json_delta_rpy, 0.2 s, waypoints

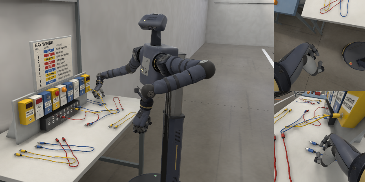R 307 -546 44, -26 40 -88, 84 54 0, 11, tips 18 29 107, 17 65 108, 6 43 74, -10 40 66, -21 39 60. L 311 491 210, -50 -21 -84, -84 -12 53, 11, tips 17 -29 107, 18 -65 107, 7 -44 74, -10 -41 66, -21 -39 59. Base. Camera 797 1678 803, -33 -90 -29, -94 34 2

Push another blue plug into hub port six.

{"right": {"position": {"x": 0.8, "y": -2.2, "z": -5.3}, "rotation": {"roll": -0.6, "pitch": 0.1, "yaw": -0.1}, "thumb": {"thumb_x": 0.1, "thumb_y": -0.1, "thumb_z": -0.1}, "index": {"index_x": 0.3, "index_y": -0.1, "index_z": 0.2}, "middle": {"middle_x": 0.0, "middle_y": 0.1, "middle_z": 0.2}, "ring": {"ring_x": 0.0, "ring_y": 0.2, "ring_z": -0.5}, "little": {"little_x": -0.6, "little_y": 0.0, "little_z": 0.2}}, "left": {"position": {"x": -0.6, "y": 0.9, "z": -0.4}, "rotation": {"roll": -0.1, "pitch": 0.0, "yaw": 0.0}, "thumb": {"thumb_x": -0.8, "thumb_y": -0.5, "thumb_z": -0.7}, "index": {"index_x": -0.5, "index_y": -0.6, "index_z": -0.6}, "middle": {"middle_x": 0.0, "middle_y": -0.1, "middle_z": 0.2}, "ring": {"ring_x": 0.0, "ring_y": -0.1, "ring_z": 0.1}, "little": {"little_x": 0.2, "little_y": 0.1, "little_z": -0.1}}, "base": {"forward": 0.1, "left": 0.0, "turn_left": 0.0}}
